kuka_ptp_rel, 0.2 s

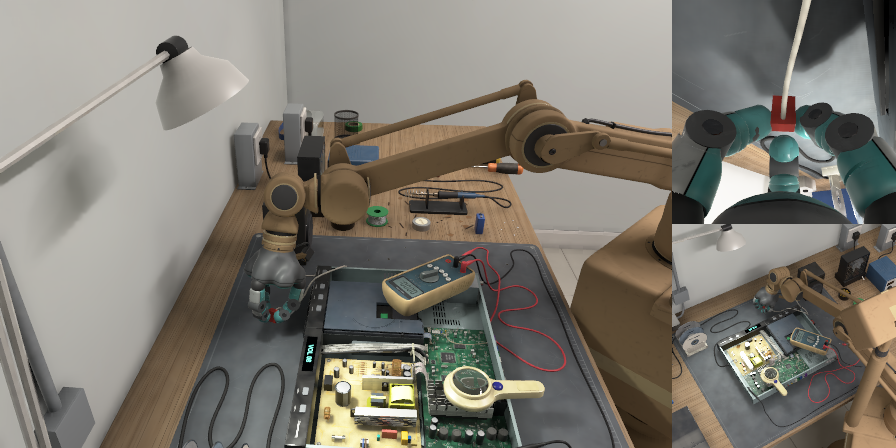R joints -52 79 107 18 81 -117, 483 678 837, -14 31 -94, -96 19 20, 15, tips 0 -20 119, 16 9 120, -13 8 117. Torso joints 78. Camera -170 1083 1471, 65 -56 -51, -65 -76 0

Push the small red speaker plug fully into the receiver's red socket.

PTP_REL {A1 -0.03, A2 -0.95, A3 -0.83, A4 -0.01, A5 -0.01, A6 0.02}
GRIP(0.0)
SET_index({index_x -1.2, index_y -0.9, index_z 1.9})
SET_middle({middle_x 1.2, middle_y -0.5, middle_z 2.4})
